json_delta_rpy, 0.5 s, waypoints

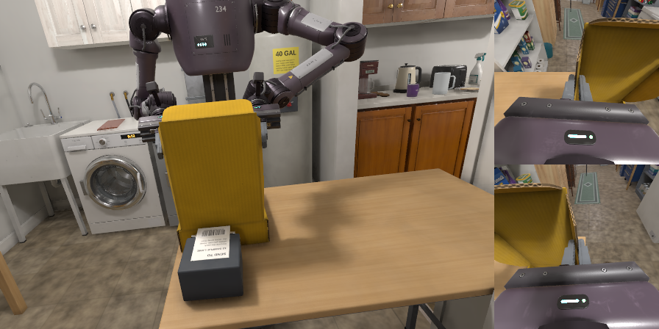R 547 -143 256, 90 10 -42, 11 -99 0, 7. L 550 80 256, 90 -11 -42, -13 -99 0, 8. Base. Camera 1169 -1 436, -93 7 -35, 10 99 -8

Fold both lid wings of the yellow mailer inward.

{"right": {"position": {"x": -1.3, "y": 5.3, "z": -1.8}, "rotation": {"roll": 0.1, "pitch": 0.0, "yaw": -4.9}, "grip": 0.07}, "left": {"position": {"x": -1.4, "y": -5.3, "z": -1.8}, "rotation": {"roll": 0.1, "pitch": 0.0, "yaw": 4.3}, "grip": 0.08}, "base": {"forward": 0.0, "left": -0.2, "turn_left": 0.0}}
